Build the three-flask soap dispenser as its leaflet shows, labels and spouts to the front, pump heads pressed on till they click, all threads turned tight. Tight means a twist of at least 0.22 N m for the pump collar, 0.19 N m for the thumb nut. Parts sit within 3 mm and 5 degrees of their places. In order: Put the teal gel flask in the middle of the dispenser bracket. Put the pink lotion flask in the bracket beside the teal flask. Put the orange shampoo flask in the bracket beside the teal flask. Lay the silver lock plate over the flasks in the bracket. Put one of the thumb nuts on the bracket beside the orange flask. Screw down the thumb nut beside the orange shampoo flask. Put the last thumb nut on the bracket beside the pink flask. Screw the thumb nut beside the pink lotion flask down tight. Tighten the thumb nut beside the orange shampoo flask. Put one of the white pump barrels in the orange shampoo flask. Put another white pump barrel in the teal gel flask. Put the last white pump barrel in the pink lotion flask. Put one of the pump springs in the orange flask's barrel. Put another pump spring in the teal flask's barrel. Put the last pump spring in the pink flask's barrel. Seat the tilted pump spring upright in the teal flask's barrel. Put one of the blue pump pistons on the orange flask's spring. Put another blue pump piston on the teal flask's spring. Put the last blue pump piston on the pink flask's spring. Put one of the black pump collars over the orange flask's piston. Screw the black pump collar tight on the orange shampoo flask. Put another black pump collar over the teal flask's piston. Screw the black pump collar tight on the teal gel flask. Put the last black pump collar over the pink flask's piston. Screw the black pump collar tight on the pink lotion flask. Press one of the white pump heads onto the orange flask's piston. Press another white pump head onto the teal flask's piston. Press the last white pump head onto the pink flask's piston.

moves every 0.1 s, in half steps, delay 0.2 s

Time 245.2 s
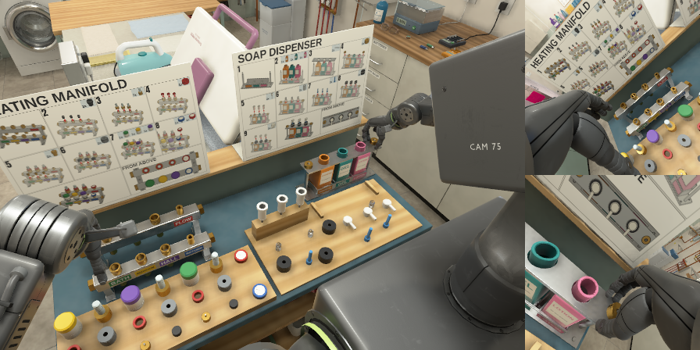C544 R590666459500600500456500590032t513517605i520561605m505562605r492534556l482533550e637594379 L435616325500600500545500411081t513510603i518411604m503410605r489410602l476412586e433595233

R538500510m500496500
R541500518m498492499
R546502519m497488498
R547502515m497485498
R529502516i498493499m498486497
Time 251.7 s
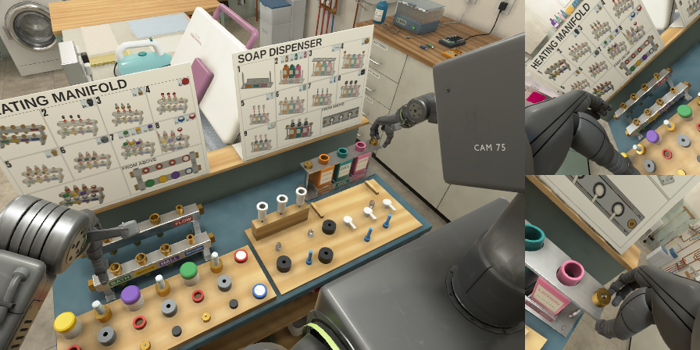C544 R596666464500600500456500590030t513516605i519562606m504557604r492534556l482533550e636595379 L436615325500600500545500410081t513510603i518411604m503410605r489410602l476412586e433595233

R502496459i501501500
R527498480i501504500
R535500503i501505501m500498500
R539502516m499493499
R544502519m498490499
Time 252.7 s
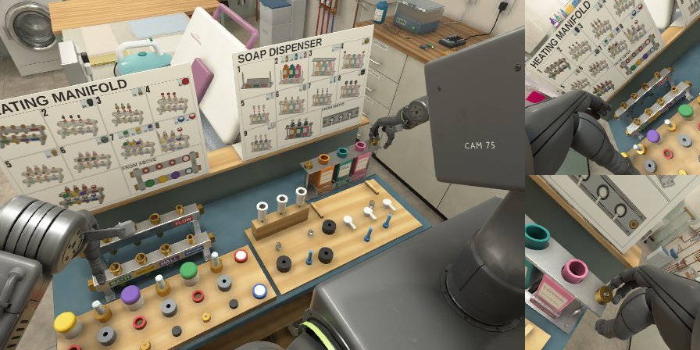C544 R599666462500600500455500589035t513517605i522570606m505558604r492534556l482533550e638594378 L435616325500600500545500411081t513510603i518411604m503410605r489410602l476412586e433595233

R439498471m500505502e487480508 Le498498502
R467498457i500495499m500504501
R502498459i501501501
R527498481i501504502
R537500502i501504501
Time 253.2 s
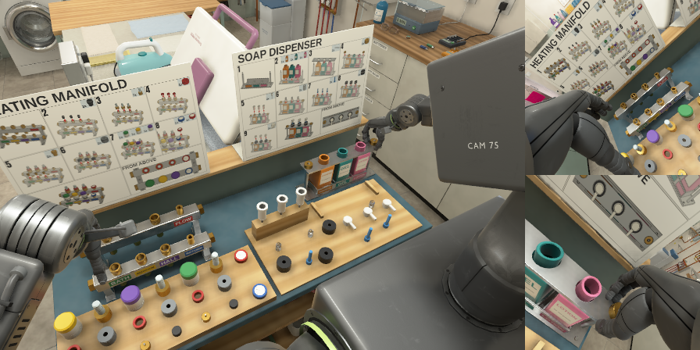C544 R590666459500600500456500590030t513517605i519557604m505563606r492534556l482533550e635592380 L435616325500600500545500411081t513510603i518411604m503410605r489410602l476412586e433595233

R541500516i500503500m499494499
R546502519m498491498
R548502519m497487498
R545502517i499499500m497485497
R516502522i497494500m498485497
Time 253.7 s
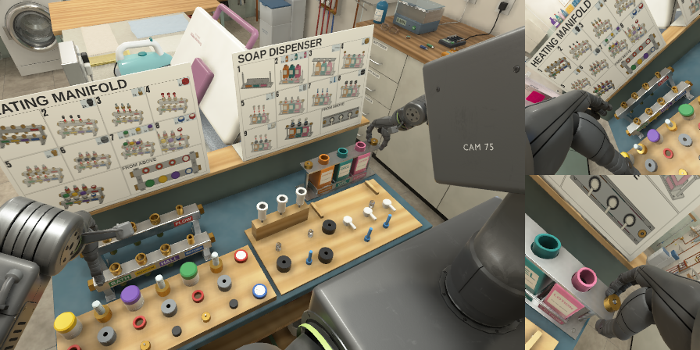C544 R594666460500600500454500589038t513517605i522564605m507571607r492534556l482533550e638593378 L434616325500600500545500411081t513510603i518411604m503410605r489410602l476412586e433595233

R477502520i496488500m499493498
R445500497i497488499m500502501
R439498471i499492499m501505502
R465496457m501505502
R502498459i501501500m501501500
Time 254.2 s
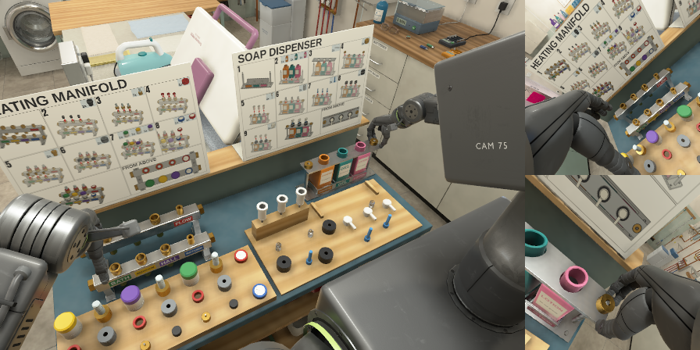C544 R593667463500600500456500590030t513516605i519560605m504559605r492534556l482533550e635594380 L436616325500600500545500410081t513510603i518411604m503410605r489410602l476412586e433595233

R527498480i501504501
R537500502i501504500
R541500516
R546500519m498491498
R550502518m496488497
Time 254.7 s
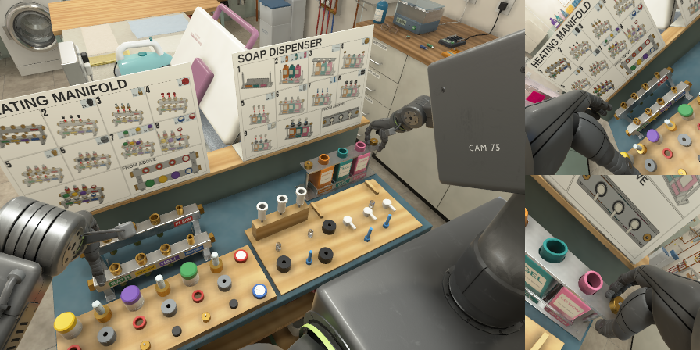C544 R593666459500600500454500589036t513517605i520561605m509570607r492534556l482533550e638593378 L435616325500600500545500411081t513510603i518411604m503410605r489410602l476412586e433595233

R546502519m496485497
R520502525m496483496
R484502525i495490500m498487497
R466500514i496489500m500501501
R469496499500496500500i498493499m501506502
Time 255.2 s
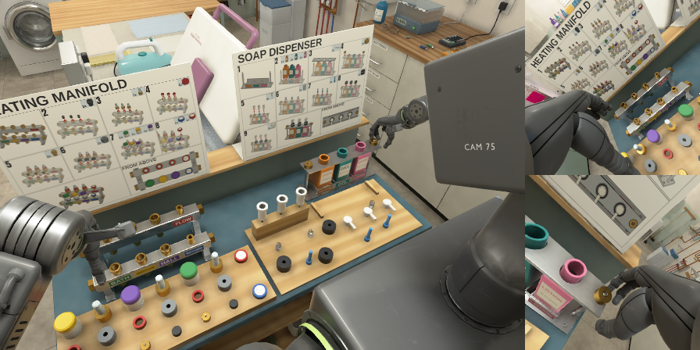C544 R598666463500600500455500589033t513517605i521567605m504557603r492534556l482533550e638595379 L435616325500600500545500410081t513510603i518411604m503410605r489410602l476412586e433595233

R483496493500466498500i500499500
R495496493500436500500i501502500
R501498496507434505500
R504498497514458514500
R504498497514484514500m500501500
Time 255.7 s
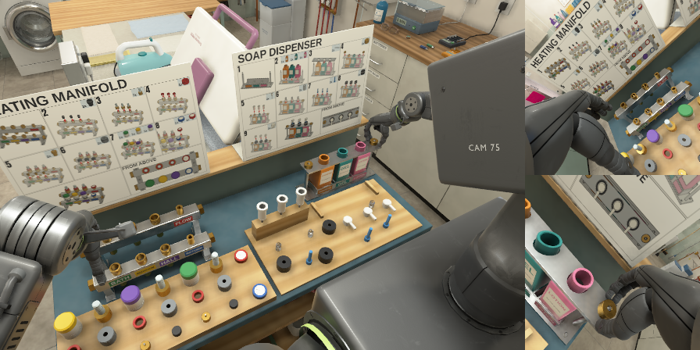C544 R593666463501600499436501577031t513517605i520560605m505561605r492534556l482533550e633597381 L435616325500600500545500411081t513510603i518411604m503410605r489410602l476412586e433595233

hold
R501498496
hold
hold
Rt500502500i500499500m500499500
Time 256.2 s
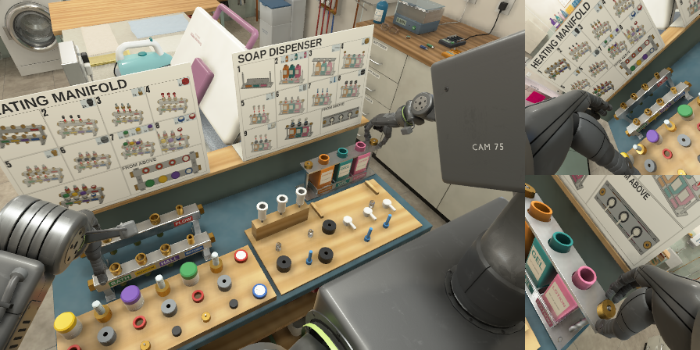C544 R593666463494600506428491568032t513517605i520561605m505562605r492534556l482533550e635602379 L435616325500600500545500411081t513510603i518411604m503410605r489410602l476412586e433595233

Rt500506500i500495500m500495500
R502498498
Rt500505500i500495500m500495500
Rt500505500i500495500m500495500
Ri500495500m500495500
Rt500505498i500497499m500498499
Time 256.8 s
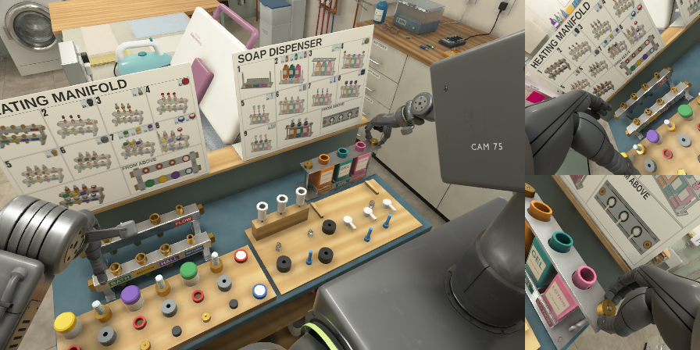C544 R593666464494600506428492569022t513522605i520556605m505557605r492534556l482532550e635602379 L435616325500600500545500411081t513510603i518411604m503410605r489410602l476412586e433595233

R502500498500502500500t501516495i499493498m500494497r500500498l500501498
R502500498500510500500t502525490i498489496m500489495l501500498
R500498498500518500500t503527489i498487495m500488495r500500497l501500498
R500498498500524502500t502527489i498486495m499487495l501500498
R500498498500528502500r500500498
R500498498500528500500t503527489r500500498l500500498
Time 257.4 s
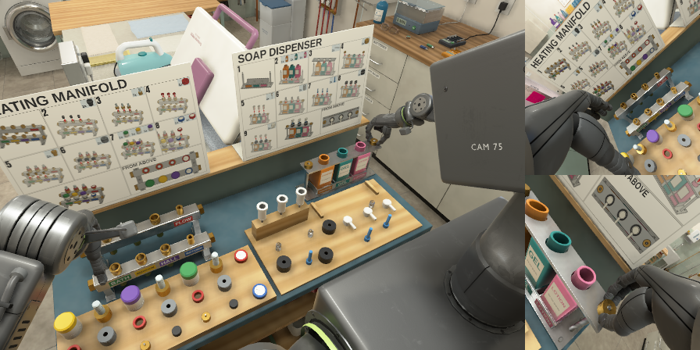C544 R593666464494600506431492572017t513525604i520554605m505555605r492534554l483533548e636601379 L435616325500600500545500411081t513510603i518411604m503410605r489410602l476412586e433595233

R500498498500528500500t505527489r500500498l500500498
R500498500500528500500
R502498500500530500500r500500498l500500498
R502498500500530500500
R502498500500530500500
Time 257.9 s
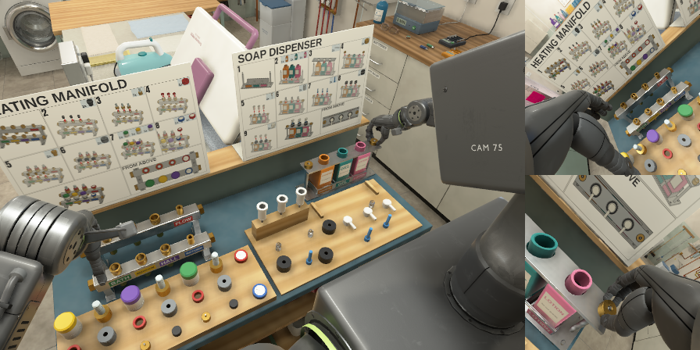C544 R593666463495600507448492585016t510525604i521553605m504555605r492533551l482533545e637597379 L435616325500600500545500411081t513510603i518411604m503410605r489410602l476412586e433595233

R502498500500528500500t510526489m500487494r500501498l500501499
R502498500500530500500
R502498500500530500500
R502498500502530500500t512527489m500486494r499501499l500501499
R504498499502530500500
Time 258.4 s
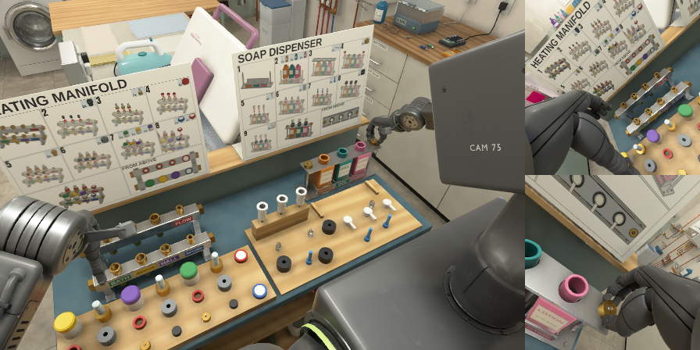C544 R593666463497600508467492594015t508525604i521552605m504555605r492534548l482534544e637594379 L435616325500600500545500411081t513510603i518411604m503410605r489410602l476412586e433595233

R504498499500528500500
R504498499500520500500t513527488r500501499
hold
Rt515527488i496488495
hold
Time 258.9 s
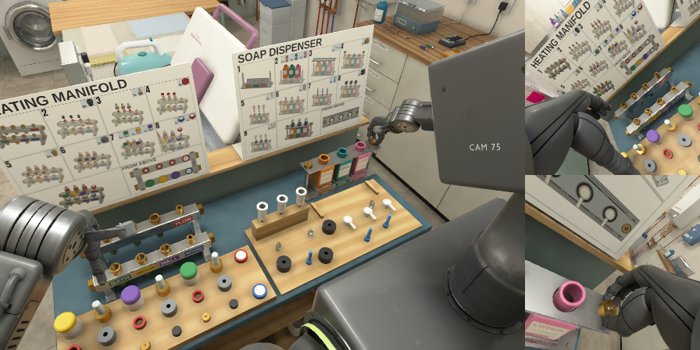C544 R593666463498600508486491599015t508525604i521552605m504555605r491535547l482535543e636594380 L435616325500600500545500411081t513510603i518411604m503410605r489410602l476412586e433595233

hold
R502498498500500500500
hold
Rt515528487
hold
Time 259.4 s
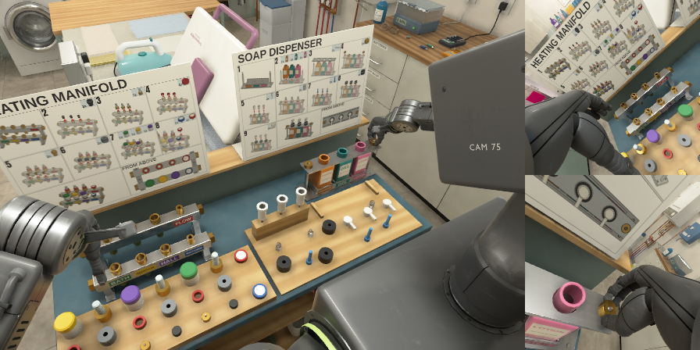C544 R593666463499600509487491599016t509525604i520552605m504555605r492536547l482535543e636594380 L435616325500600500545500411081t513510603i518411604m503410605r489410602l476412586e433595233

R502498498500500500500
hold
hold
hold
Rt511520493i498490497m500489496
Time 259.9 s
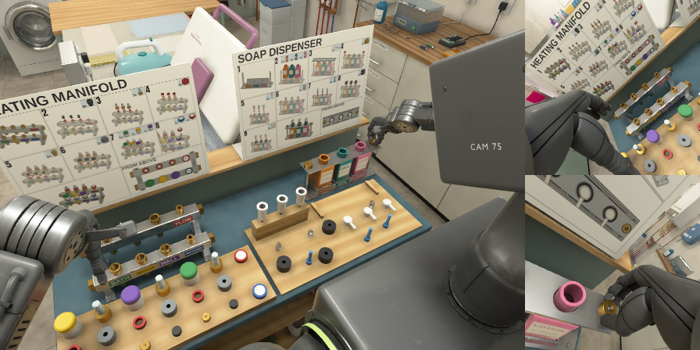C544 R593666463499600509486491599016t510525604i520553605m504555605r492536547l482535543e636594380 L435616325500600500545500411081t513510603i518411604m503410605r489410602l476412586e433595233

Rt493500501i500498500m500497499
Rt488482507i501504501m500503501
Rt488480507i501505501m500504501
Rt488480505i501505500m500504500
Rt491481505i500504500m500503500
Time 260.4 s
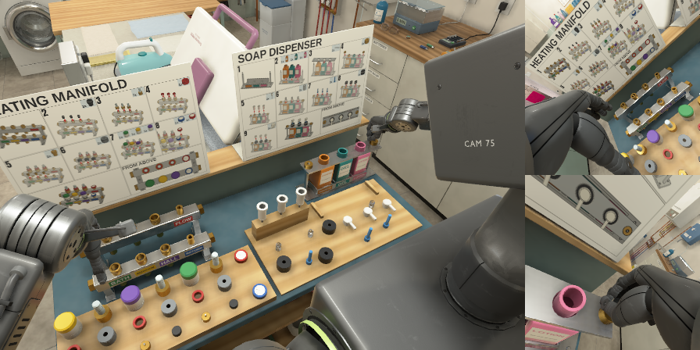C544 R592666464498600509486491599000t523542599i519550605m504554605r492536547l482535543e636594380 L435616326500600500545500411081t513510603i518411604m503410605r489410602l476412586e433596233

Rt489478503i500507501m500506500r500500501l500500501
Rt491483501i500506501m501507500r500499505l500499503
Rt497493500i500505500m501504499r500499504l500498505
Rt501500500i500502500m501500500r500498504l500499503
R497492496m501498500r500499504
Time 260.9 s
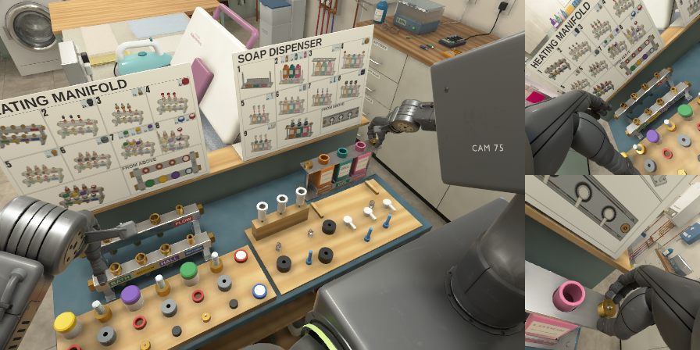C544 R593666463498600509487491599032t511516604i520560606m504562606r492535548l482535544e636594379 L435616325500600500545500410081t513510603i518411604m503410605r489410602l476412586e433595233

R495472495t502502500r500500504l501500501
R484456490498496498500
R453456473496490499500t501501500r500500502l500500501
R418470456496484499500l500500501
R394486446496482499500l500500501e472486515
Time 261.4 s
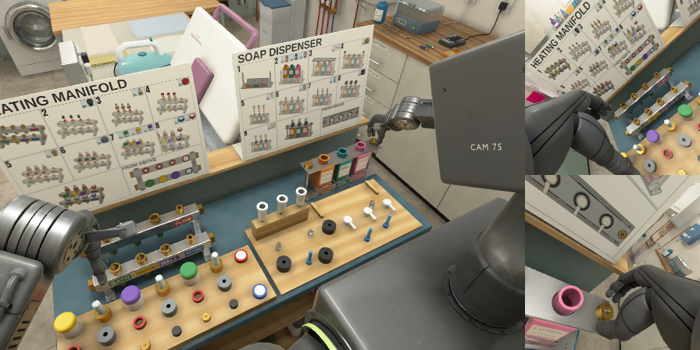C544 R592663463499600508486492599033t512516604i520562606m505562605r492534555l482533547e637593379 L435616325500600500545500411081t513510603i518411604m503410605r489410602l476412586e433595233

R385496441496480499500l500500501
R383502442494480499500l500500501
R385504439494480499500l500500501
R385504441494480499500
R387504439496480501500e441494524
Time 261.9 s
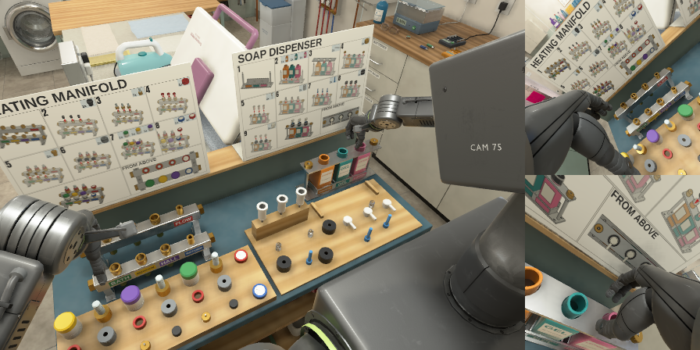C544 R570659452499600505473495596033t513517604i520562606m505562605r492534556l482533549e632590382 L435616325500600500545500411081t513510603i518411604m503410605r489410602l476412586e433595233

R387504441496482501500e433498525
R394502444496482501500e436496520
R414502453496486499500
R438500465496490499500
R467498481498494500500
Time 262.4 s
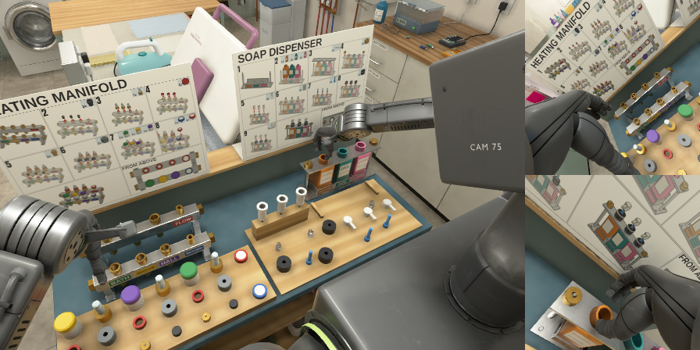C544 R545660440500600501460499592033t513517604i520562606m505562605r492534556l482533549e619590387 L435616325500600500545500411081t513510603i518411604m503410605r489410602l476412586e433595233

hold
hold
hold
hold
hold
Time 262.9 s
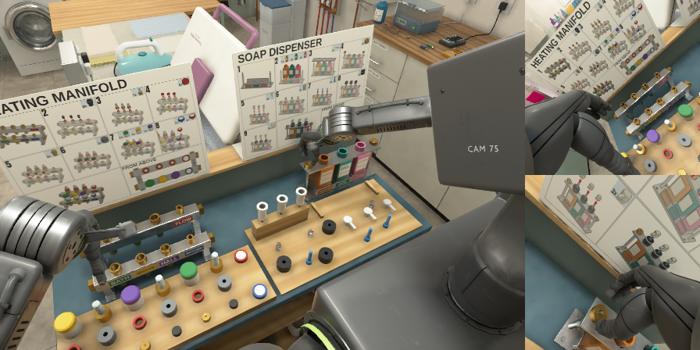C544 R537661435500600500455500589033t513517604i520562606m505562605r492534556l482533549e614590388 L435616325500600500545500411081t513510603i518411604m503410605r489410602l476412586e433596233

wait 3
R504510499
R504522499
R504530497
R504528497500494500500
R504518497500460500500
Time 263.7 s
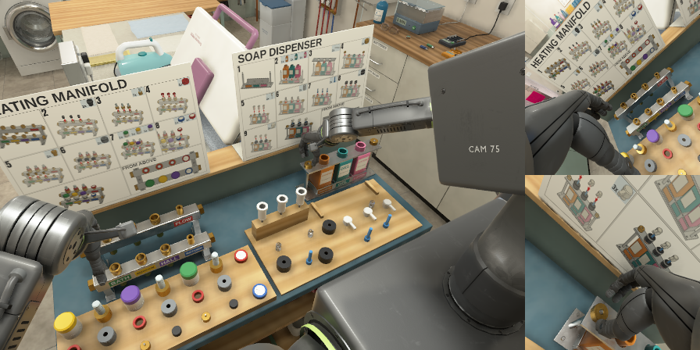C544 R537662436500600500455500589033t513517604i520562606m505562605r492534556l482533549e614591388 L435616325500600500545500411081t513510603i518411604m503410605r489410602l476412586e433596233

R504508497502430500500e514494498
R504500499509438507500e523494494
R504498499514466514500
R504498497512488514500
hold
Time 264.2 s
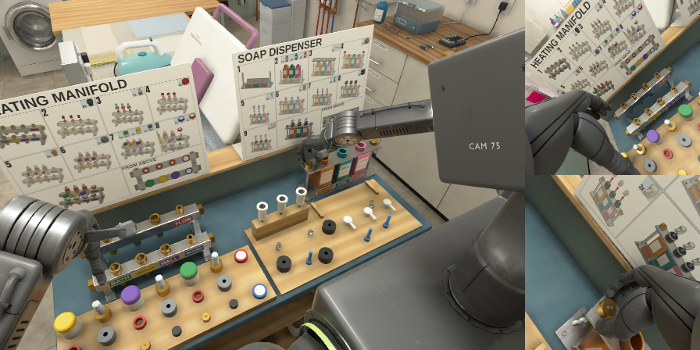C544 R537666436498600502429497571033t513517604i520562606m505562605r492534556l482533549e617592388 L435616325500600500545500411081t513510603i518411604m503410605r489410602l476412586e433595233

hold
hold
hold
Rt500505500i500494500m500495500
hold
Ri500494500m500495500
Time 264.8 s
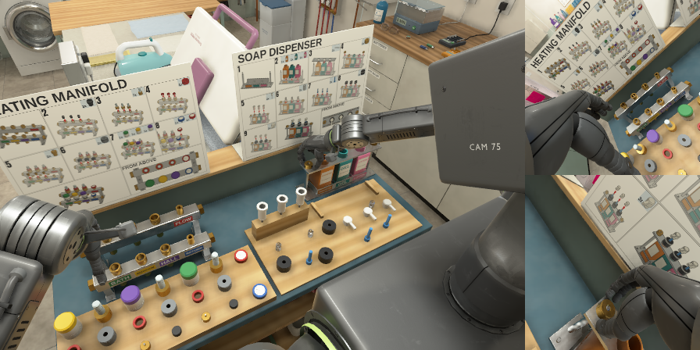C544 R537666436493600506428491568032t513517604i520562606m505562605r492534556l482533549e619593387 L435616325500600500545500411081t513510603i518411604m503410605r489410602l476412586e433595233

Rt500504500i500494500m500495500
R502500498t500504500i500494500m500495500
Rt500499500i500499499m500495500
Rt500505499i500495499m500497499
R504500497500502500500t501516496i499490497m499493497r500500498l501500499
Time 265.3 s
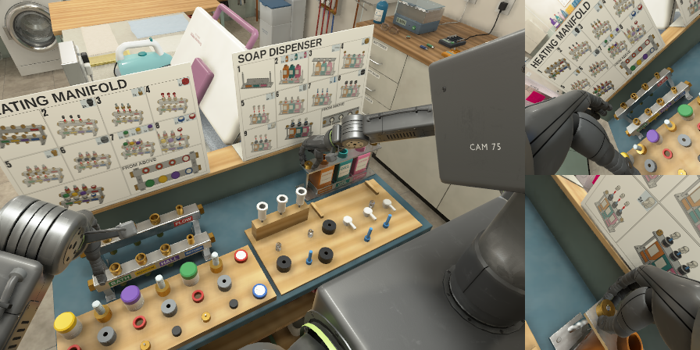C544 R537666436493600506428491568021t513521605i520554606m505554606r492534556l482533549e619593387 L435616325500600500545500411081t513510603i518411604m503410605r489410602l476412586e433595233

R504500497500510500500t503526490i498485495m499489494l501500498
R504498497500518500500t503524491r500500497
R502498498500526500500l500500498
R502498498500528500500t502521492r500500498l500500498
R502498498500528500500t503521492r500500498
R502498500500528500500r500500498l501501498
